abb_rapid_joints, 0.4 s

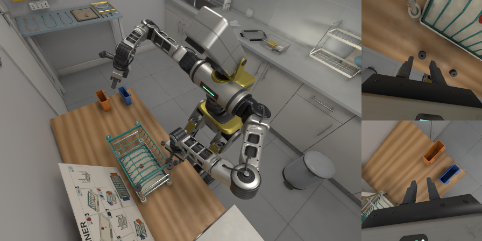R joints 138 71 -123 118 -95 90 -102, 426 -365 252, 35 -24 -91, -58 -82 0, 26. L joints 94 33 -106 119 -94 76 -80, 350 94 66, 0 0 -100, 26 -97 0, 42. Torso joints 378. Base. Camera 590 359 852, -41 -45 -79, -80 60 7
T_ROB_R: MoveAbsJ [138.3,70.8,-123.0,117.9,-95.5,89.8,-102.3], vmax, fine, tool0;
T_ROB_R: g_MoveTo 26.3;
T_ROB_L: MoveAbsJ [94.0,33.3,-106.1,118.9,-93.8,76.4,-79.7], vmax, fine, tool0;
T_ROB_L: g_MoveTo 42.1;
Set_torso [377.8];
Set_base [0.0,0.0,0.0];

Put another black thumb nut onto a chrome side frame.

T_ROB_L: MoveAbsJ [91.7,32.7,-107.6,117.9,-96.6,74.8,-79.8], vmax, fine, tool0;
